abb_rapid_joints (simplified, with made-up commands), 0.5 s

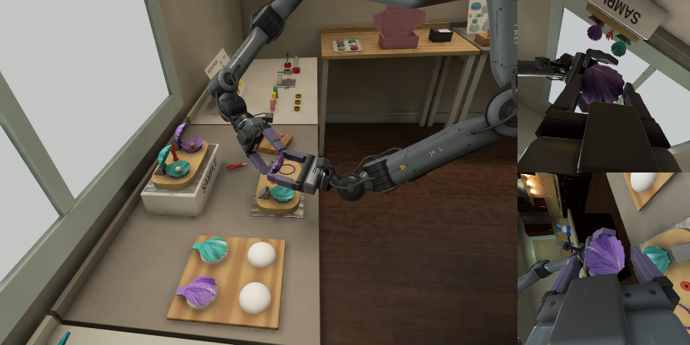R joints 45 15 -70 55 -55 27 86, 451 75 191, -22 88 -43, 33 -35 -88, 94. L joints 3 34 -54 78 16 38 -132, 443 95 180, 68 -73 9, 72 63 -29, 76. Torso joints 698. Base. Camera 716 748 690, -25 -76 -60, -93 37 -8
T_ROB_R: MoveAbsJ [45.4,14.6,-69.9,55.2,-55.4,26.7,86.0], v10, fine, tool0;
T_ROB_R: g_MoveTo 94.0;
T_ROB_L: MoveAbsJ [2.7,33.5,-54.3,78.2,16.1,37.9,-132.4], v10, fine, tool0;
T_ROB_L: g_MoveTo 76.2;
Set_torso [698.4];
Set_base [0.0,0.0,0.0];

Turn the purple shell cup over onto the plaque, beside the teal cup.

T_ROB_R: MoveAbsJ [44.6,12.9,-70.0,54.2,-54.2,25.7,86.1], v40, fine, tool0;
T_ROB_R: g_MoveTo 74.0;
T_ROB_L: g_MoveTo 73.5;
Set_base [-0.1,-0.1,0.0];
